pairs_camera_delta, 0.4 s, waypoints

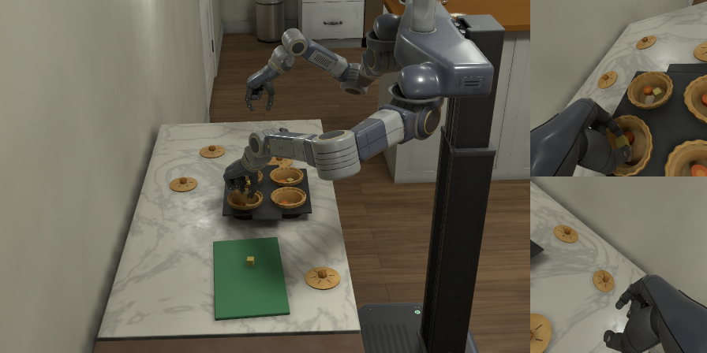R -17 -224 2155, 3 87 50, -100 3 2, 21, tips 15 21 125, 16 72 125, 6 43 74, -10 40 66, -21 39 60. L -50 43 1853, 12 81 58, 77 28 -56, 5, tips 15 -33 124, 16 -61 126, 6 -45 64, -10 -42 58, -22 -41 52. Base. Camera 1021, -3 -87 -49

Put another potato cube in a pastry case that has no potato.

R: position x=+0 y=+0 z=+0 grip=-1 thumb thumb_x=+0 thumb_y=+0 thumb_z=+0 index index_x=+0 index_y=+0 index_z=+0 middle middle_x=+0 middle_y=+0 middle_z=+0 little little_x=+0 little_y=+0 little_z=+0 | L: position x=+4 y=+23 z=+31 rotation rx=+0.5 ry=+2.4 rz=+1.9 grip=-5 thumb thumb_x=+0 thumb_y=-7 thumb_z=-2 index index_x=+1 index_y=+8 index_z=-2 middle middle_x=+0 middle_y=+0 middle_z=+0 ring ring_x=+0 ring_y=+0 ring_z=+0 little little_x=+0 little_y=+1 little_z=+0 | base forward=+0 left=+0 turn_left=+0.0
